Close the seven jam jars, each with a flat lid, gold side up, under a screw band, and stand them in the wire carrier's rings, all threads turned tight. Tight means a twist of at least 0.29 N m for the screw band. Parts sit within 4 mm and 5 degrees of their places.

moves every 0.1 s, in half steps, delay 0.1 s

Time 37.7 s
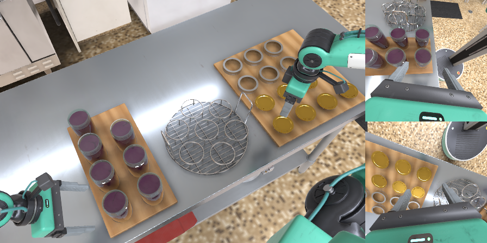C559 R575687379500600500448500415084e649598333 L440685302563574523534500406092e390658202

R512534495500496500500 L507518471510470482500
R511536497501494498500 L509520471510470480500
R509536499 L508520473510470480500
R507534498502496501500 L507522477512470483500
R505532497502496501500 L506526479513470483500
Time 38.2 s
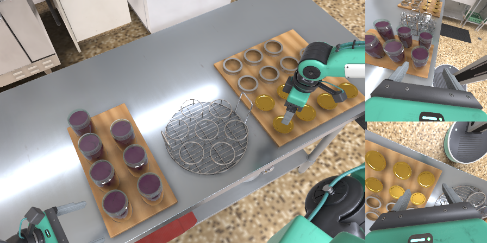C559 R577696379500600500451500413084e648599335 L442690296565561545557500418092e392666180

R503530497500494500500 L508526480515470484500
R501526496 L507528483515470484500
R501522498500496500500 L509530490517470486500
R502518499502496501500 L509530497517470486500
R502516499 L510530503517470486500
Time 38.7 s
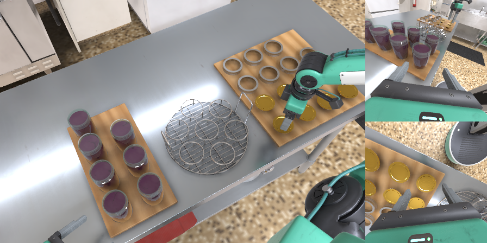C559 R578705379500600500455500411084e648601338 L445699292555543572579500439092e399672163

R501512498500498500500 L508528509518470489500
L507524512517472491500
L506520514515476492500
R501498498 L506516514510484495500
L507512512507490498500e500512513
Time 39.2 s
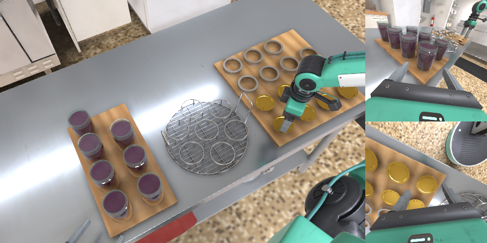C559 R578707379500600500456500410084e647602339 L446706296538527589592500461092e403678158

L505510510504494499500e503512511
L504508507e503512509
Le502508507
hold
L501498498
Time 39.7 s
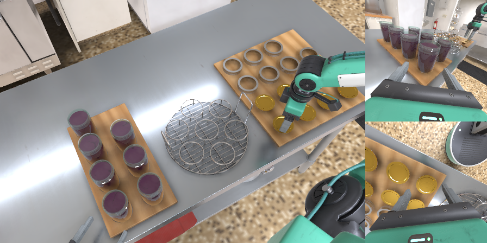C559 R578707379500600500456500410084e647602340 L447708298535524591593500464092e403681160

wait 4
R499496496 L501498496
hold
R501498496
L503498497
hold
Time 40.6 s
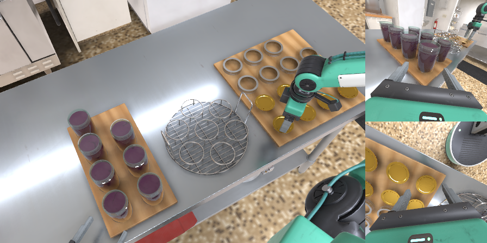C559 R578707378500600500456500410084e647602339 L447708298535524590593500464092e403681160

L504498501
L506500514
R501500498 L512502529
R498514499 L517506541
R496528501 L521506548
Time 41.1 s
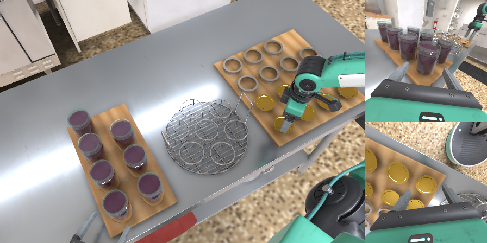C559 R578708379500600500456500410084e647602339 L449708303535524590593500464092e405686163

R496536501 L521506548
R498536501 L518506543
R501528498 L515504534
R501520496 L510504522
L506500508
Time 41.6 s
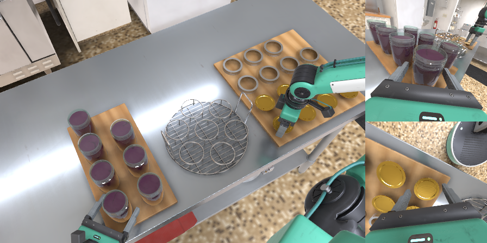C559 R578717379500600500456500410084e645606345 L454710315535524590593500464092e410699175

R499500498
hold
R501498498500500500470 L501498498500500500460
R501498498 L501498498500500500460
L501498498500500500473
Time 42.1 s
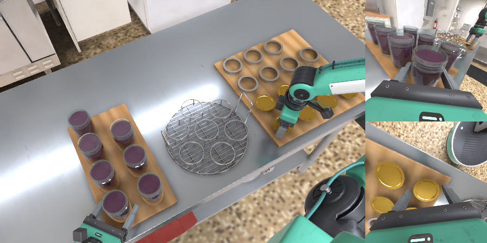C559 R577718379500600500456500410073e645607345 L454711316535524590593500464067e411700176

hold
R501496498
R501486498500496500500
R501476496500494500500
R499468496502490501500
R499460496502484501500
